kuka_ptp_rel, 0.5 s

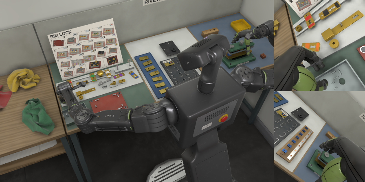R joints 107 117 -86 122 91 -73 6, 301 -489 1101, 0 1 -100, 100 -1 0, 96, tips 15 -12 123, 21 106 124, 4 106 125, -13 107 122, -28 104 102. L joints 60 52 -66 54 75 -57 0, 565 461 851, -26 1 -97, -97 0 26, 26, tips 15 -26 124, 24 -67 125, 7 -68 125, -10 -40 66, -21 -39 59. Torso joints 470. Base. Camera -518 570 2169, 58 -29 -76, -46 -89 -2

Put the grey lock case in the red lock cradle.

L: PTP_REL {A1 -0.79, A2 -0.95, A3 0.14, A4 -1.64, A5 0.09, A6 1.10, A7 -0.86}
L: GRIP(13.1)
L: SET_thumb({thumb_x 0.2, thumb_y -7.2, thumb_z 0.1})
L: SET_index({index_x -0.1, index_y 6.3, index_z 0.0})
L: SET_middle({middle_x 0.0, middle_y 8.6, middle_z 0.0})
